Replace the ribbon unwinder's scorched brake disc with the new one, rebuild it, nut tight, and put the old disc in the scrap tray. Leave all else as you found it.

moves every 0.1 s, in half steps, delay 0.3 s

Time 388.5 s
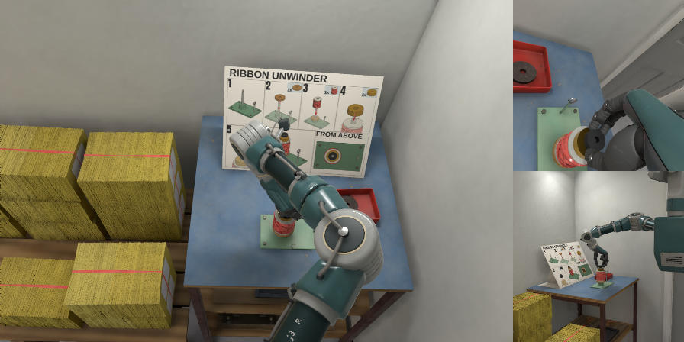C556 R527716369501600501579500439021t513528624i524564625m506565625r490543556l478542551e540645312

Rt501503500i500499500m500499500
Rt499499500i500501500m500501500
Rt500499500i500501500m500501500
R497500496500490500500t500499500i500502500m500502500
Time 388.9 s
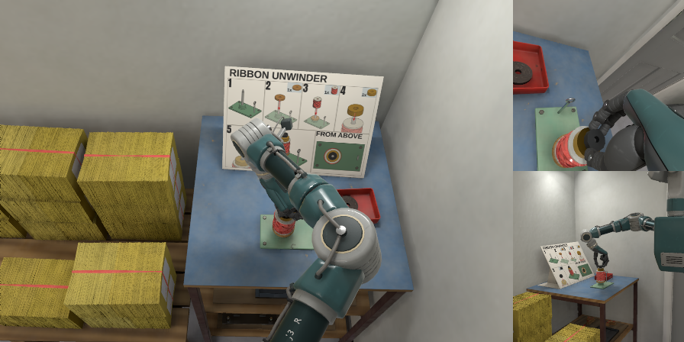C556 R527716368501600501578500438022t514528624i524564625m506565625r490543556l478542551e540645313

R499500497500450500500t500498500i500503500m500503500e517484484
R499498497501410498500t500494499i500507500m500506500r500499502l500499501
R500496496501388498500t501494499i500507500m500506500r500499504l500498504e547472457
R497498496501384498500t501496500r500498507l501497504
R499498497499384497500l501499505
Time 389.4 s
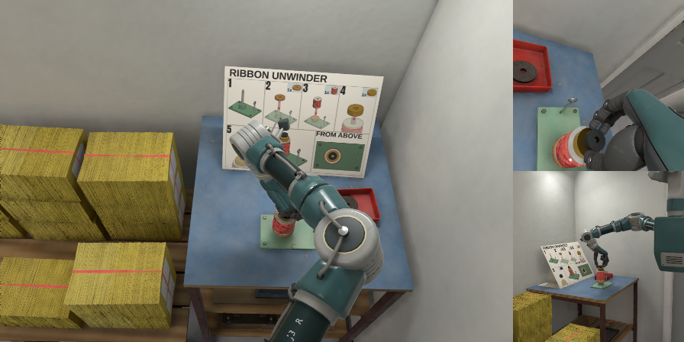C556 R527716368500600500586500449027t513525625i524567625m506568625r490543556l478542551e541644311

R496498498499386497500r500500504
R498498499500386500500t501500500i500501500r500500502l500500503
R498498499500386500500r500500502
R501498498501384498500r500500502l500500502
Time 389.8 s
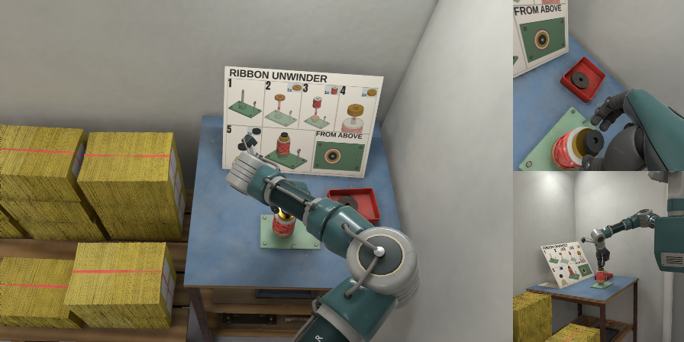C556 R527716368500600500596500527040t514519624i524573625m506574625r490540562l479539556e553640301

R499498497501388498500r500500502
R501498498502402501500
R498498499501416503500e523514456
R500498500499422502500
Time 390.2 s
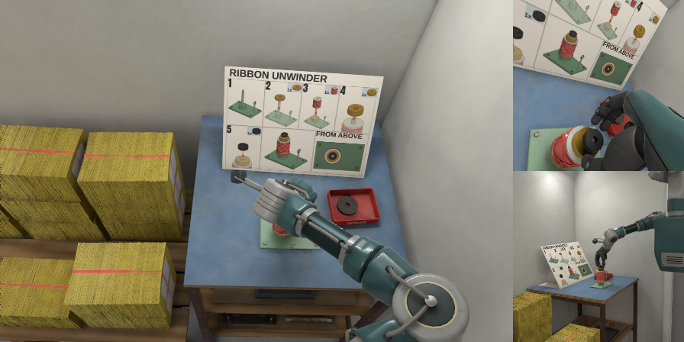C556 R527716368501600499546500589040t515519624i524574625m506574625r490541565l478539559e566644284

R499498502500426500500
R500498500502430501500
R500498500502430501500e502534505
R499498497500424500500e498548517
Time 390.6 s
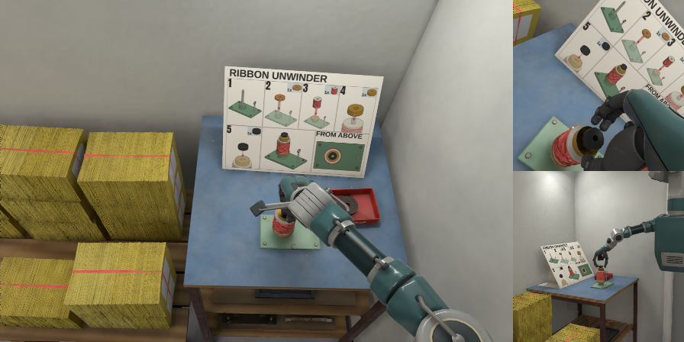C556 R527716368501600499484501599040t515519624i524574625m506574625r490540566l478539559e571647275

R497500496500418500500e492550529
R496498498500412500500
R496498498500400500500
R496498498501390498500
